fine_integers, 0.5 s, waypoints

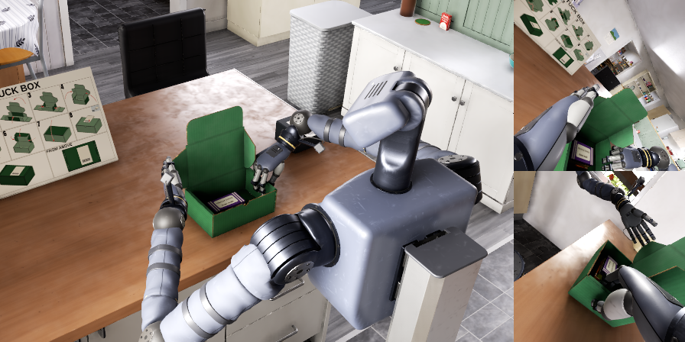R 605 -108 990, 2 15 -99, -13 98 15, 6, tips 17 41 124, 24 62 126, 6 61 124, -10 43 56, -22 42 51. L 582 129 1138, 27 -96 -3, -95 -27 16, 30, tips 55 -104 74, 27 -144 97, 5 -155 100, -18 -145 97, -39 -119 90. Base. Camera -650 804 2129, 67 -47 -57, -54 -84 6
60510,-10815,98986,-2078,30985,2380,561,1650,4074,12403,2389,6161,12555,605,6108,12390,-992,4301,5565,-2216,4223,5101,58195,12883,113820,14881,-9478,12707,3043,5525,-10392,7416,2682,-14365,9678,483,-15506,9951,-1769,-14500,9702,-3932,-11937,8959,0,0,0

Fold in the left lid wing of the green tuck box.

60503,-10822,98971,-2075,31019,2384,0,1844,5356,11910,2288,5554,12354,604,5605,12189,-1001,4297,5566,-2159,4178,5091,56367,8763,113453,16819,-8090,14256,3003,5571,-10390,7495,2719,-14381,9674,316,-15399,10214,-1756,-14406,9793,-4035,-12273,8508,-10,0,-1
